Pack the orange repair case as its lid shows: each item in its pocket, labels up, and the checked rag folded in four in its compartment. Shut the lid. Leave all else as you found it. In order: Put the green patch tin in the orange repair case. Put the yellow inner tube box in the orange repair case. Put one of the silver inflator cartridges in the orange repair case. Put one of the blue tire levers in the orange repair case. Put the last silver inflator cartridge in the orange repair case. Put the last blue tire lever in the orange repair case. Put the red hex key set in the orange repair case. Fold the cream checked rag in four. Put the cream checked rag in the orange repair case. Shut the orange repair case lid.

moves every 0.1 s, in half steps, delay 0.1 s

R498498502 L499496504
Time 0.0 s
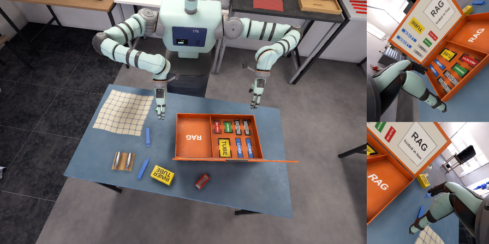C561 R481676359500600500495500400081t513490603i518589604m503590605e415631416 L590677377500600500505500600081t513510603i518411604m503411605e644640453

B501495498
B504484492
R493498503 L492496500 B507469486
B510457480
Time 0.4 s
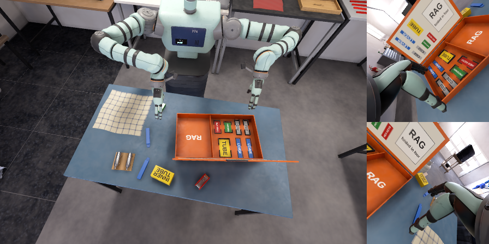C561 R476675359499600500493500400081t513490603i518589604m503590605e410631416 L585678375499600500507500600081t513510603i518411604m503411605e640640451

B512449477
B512448476
B510453479
B508464483
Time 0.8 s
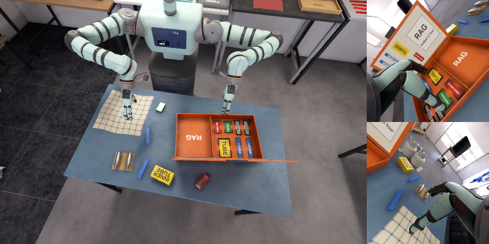C561 R441676358501600500486500401081t513490603i518589604m503590605e384631420 L551677366500600500514500599081t513510603i518411604m503411605e616641439

B505478489
hold
hold
hold
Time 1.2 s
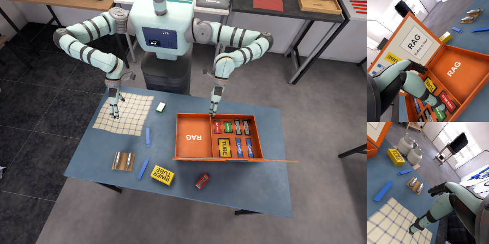C561 R431676359500600500484500401081t513490603i518589604m503590605e372631422 L541677365500600500516500599081t513510603i518411604m503411605e604640435

hold
hold
hold
hold
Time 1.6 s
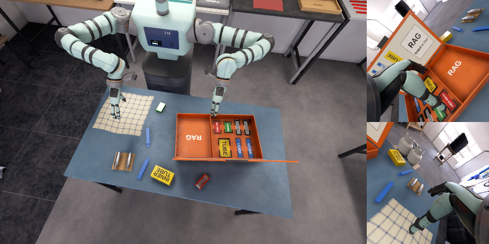C561 R431676359500600500484500401081t513490603i518589604m503590605e371631423 L542677364500600500516500599081t513510603i518411604m503411605e604640434

hold
L490502508500510500500t500499501i500501501m500502500
L473508513500520500500t500493501i500507501m500507500
L456512518500530500500t500489501i500512501m500512500
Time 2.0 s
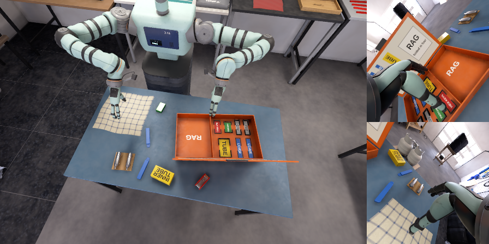C561 R432676359500600500484500401081t513490603i518589604m503590605e372631423 L540678365500600500521500598081t513509604i518412605m503412605e604641434

L442516523500540500500t500492501
L433520528500548500500t500495500m500505500
L429524529500552502500t500497500m500502500
L429524529500552502500t500496500m500502500
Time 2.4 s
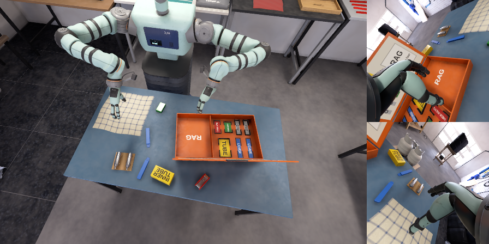C561 R431676359500600500484500401081t513490603i518589604m503590605e372631423 L527683370500600500551500586064t513500605i518424606m504422605e602648430

L429524531500552500500t500491501i500504501m500504500
L427522530500552500500t500499500i500500499m500501500e461558458
L427522530500552502500t500502500i500499500
L429524531500552502500
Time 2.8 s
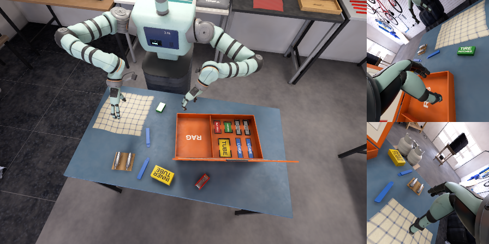C561 R431676359500600500484500401081t513490603i518589604m503590605e372631423 L511689376500600500580500559057t513495605i518425605m504425605e596660422

L429524529500552500500i500499500m500499500
L429524529500552500500
L429522529500552500500
L429522531500552502500
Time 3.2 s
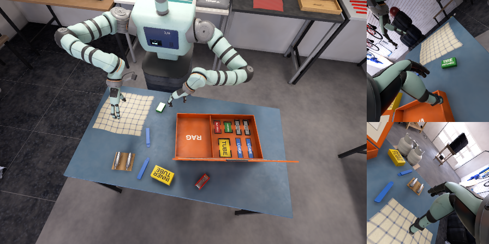C561 R431676359500600500484500401081t513490603i518589604m503590605e372631423 L496695382501600500597500523062t513498605i518423605m504424605e585669413

L429524531500552502500e429540466
L429524529500552500500e423538466
L431524527500550500500
L444532524500542500500
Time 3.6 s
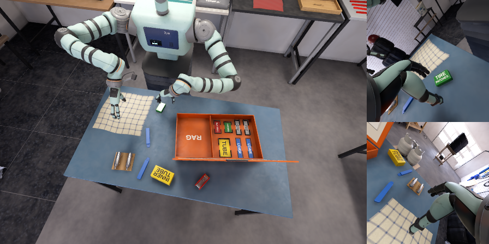C561 R431676359500600500484500401081t513490603i518589604m503590605e372631423 L480701388500600500599500483062t513498605i518423605m504423605e570677405

L460538519500532500500
L477540512500518502500
L491536506
L497520504
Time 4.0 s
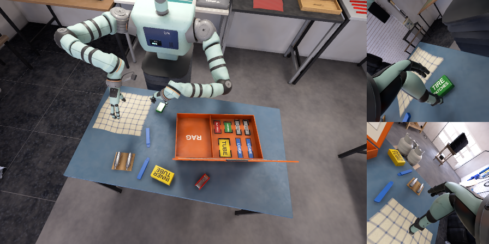C561 R431676359500600500484500401081t513490603i518589604m503590605e372631423 L472709391500600500593500463062t513498605i518423605m504423605e559683403

hold
hold
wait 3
L502494502
hold
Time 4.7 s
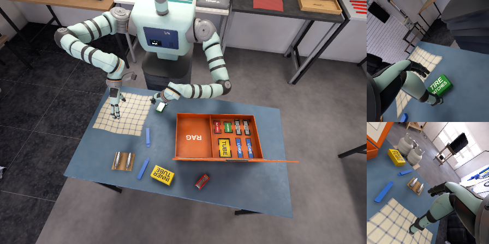C561 R431676359500600500484500401081t513490603i518589604m503590605e372631423 L472711391500600500593500464062t513498605i518423605m504423605e559685404

hold
hold
L499514504500502500500t500497500i500505500m500505500
L501530506
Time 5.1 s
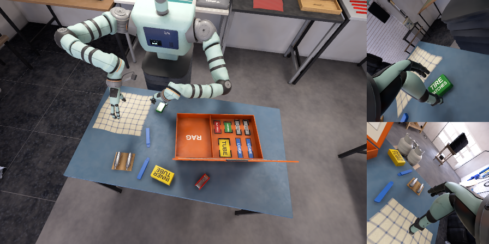C561 R431676359500600500484500401081t513490603i518589604m503590605e372631423 L472711391500600500593500463062t513498605i518424605m504424605e559684404

L501534506500502500500t500497500
L501528504t500501500i500501500m500501500
L501516504t500495500i500504500m500502500
L500504502t500499500i500501500m500501500
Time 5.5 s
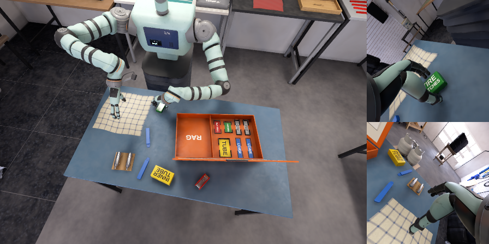C561 R431676359500600500484500401081t513490603i518589604m503590605e372631423 L472719392500600500593500462055t513496605i518428605m504428605e559688406

Lt500497500i500502500m500502500
Lt500492500i500507500m500504500
Lt500497500i500505500m500505500
Lt500497500i500505500m500505500
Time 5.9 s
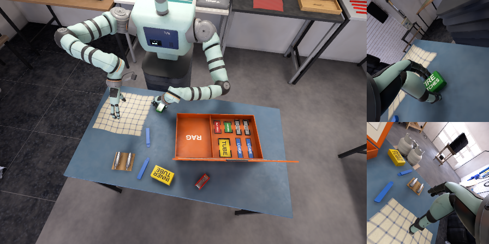C561 R431676359500600500484500401081t513490603i518589604m503590605e372631423 L472719392500600500593500462045t513490605i518433605m504431605e559689407

Lt500496500i500505500m500505500
Li500505500m500505500
Li500505500m500505500
Lt500500499i500501500m500505500
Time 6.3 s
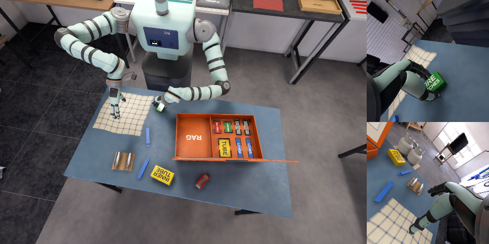C561 R431676359500600500484500401081t513490603i518589604m503590605e372631423 L472719392500600500593500462036t513487605i518438605m504437605e559689406

Lm500505500
Lt500494499i500503499m500501499
Lt501485498i500508498m500502499
Lt501478496i500512497m500504498
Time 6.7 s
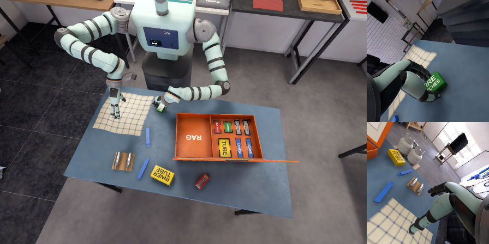C561 R431676359500600500484500401081t513490603i518589604m503590605e372631423 L472719392500600500593500462035t513487604i518440605m504440605e559689406

Li499512497m500506498
L502494502t501480496i499513497m500507498
L502474502
L500454502e497480483
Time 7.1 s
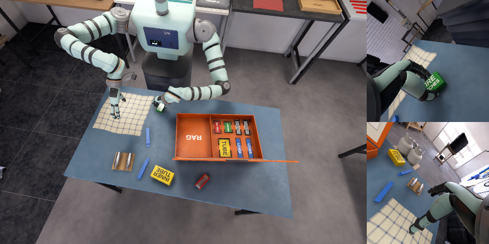C561 R431676359500600500484500401081t513490603i518589604m503590605e372631423 L472718392500600500593500462033t513485604i517440605m503439605e559689406

L500442502e496472481
L500442502e496468479
L500462502e497478485
Le497494495
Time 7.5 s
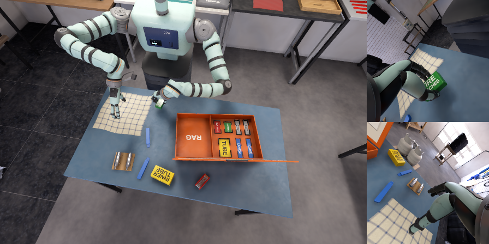C561 R431676359500600500484500401081t513490603i518589604m503590605e372631423 L472707392500600500593500462033t513485604i517440605m503440605e559683403

hold
L502498502
hold
hold
L508480500
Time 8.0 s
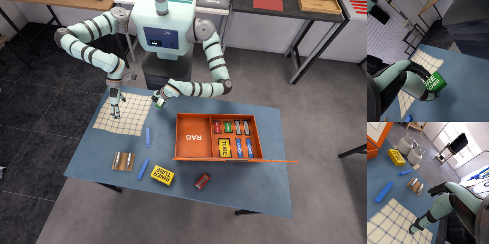C561 R431676359500600500484500401081t513490603i518589604m503590605e372631423 L472706392500600500593500462033t513485604i517440605m503440605e559682402

L524464494500498498500
L550472485501494496500
L576486476501492496500
L593494472501490496500
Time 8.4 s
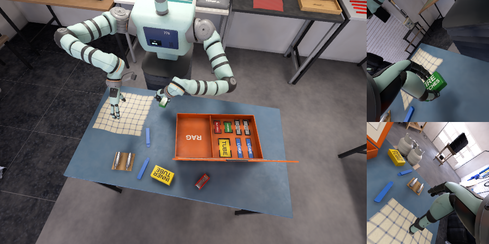C561 R431676359500600500484500401081t513490603i518589604m503590605e372631423 L480702389501600500594499465033t513485604i517440605m503440605e564678402

L600498469501488496500e568484536
L600498467501488494500e562484537
L600498467501488494500
L600498467501488494500
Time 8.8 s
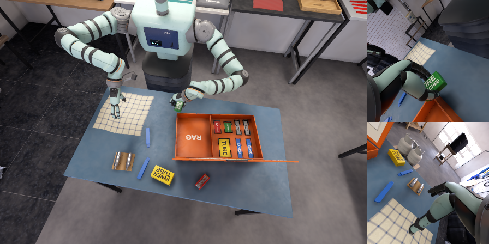C561 R431676359500600500484500401081t513490603i518589604m503590605e371631423 L502701382504600501596496473033t513485604i517440605m503440605e579673410

L600498467501488494500
L600496467501488494500
L600496467501488494500
L600498467502488492500
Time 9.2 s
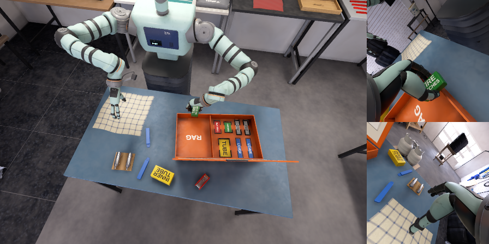C561 R431676359500600500484500401081t513490603i518589604m503590605e371631423 L524701374507600503598493482033t513485604i517440605m503440605e591667418

L600498469502488492500e522482523
L600498469501488494500
L600498467501488494500
L600498467501488494500
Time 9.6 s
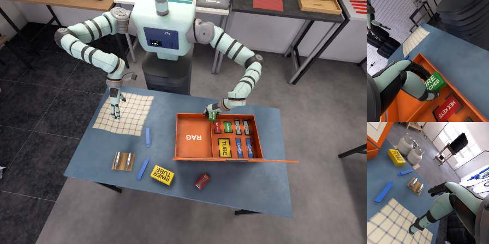C561 R431676359500600500484500401081t513490603i518589604m503590605e371631423 L547701367510599505599490491033t513485604i517440605m503440605e597662424

L596504470499488494500
L580526475499490494500
L558546483501492494500
L531548490
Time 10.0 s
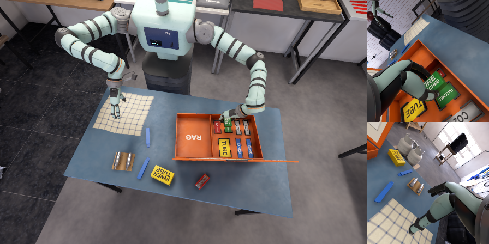C561 R431676359500600500484500401081t513490603i518589604m503590605e371631423 L566706361513599506599487499033t513485604i517440605m503440605e598660426

L509540498
L502522502
hold
hold
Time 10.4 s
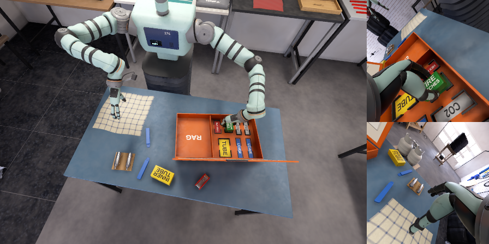C561 R431676358500600500484500401081t513490603i518589604m503590605e371631423 L569713360514599507599486500033t513485604i517440605m503440605e597664426

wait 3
L498496502
L495496503
L495496503
hold
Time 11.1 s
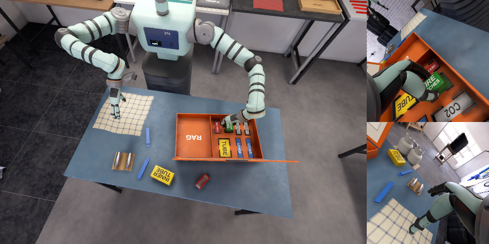C561 R431676359500600500484500401081t513490603i518589604m503590605e371631423 L569713360514599507599486500033t513485604i517440605m503440605e597665426

hold
L499498506
L500500508
L500500508
L499500504500498500500
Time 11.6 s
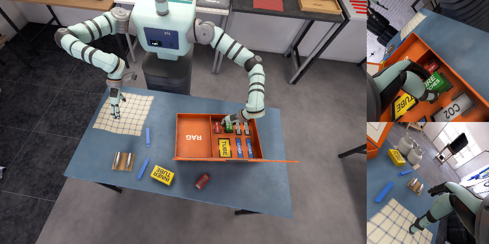C561 R431676359500600500484500401081t513490603i518589604m503590605e371631423 L569713360514599507599486500033t513485604i517440605m503440605e597665426

L500502502
L498504502
L498502500
L498498498496502499500
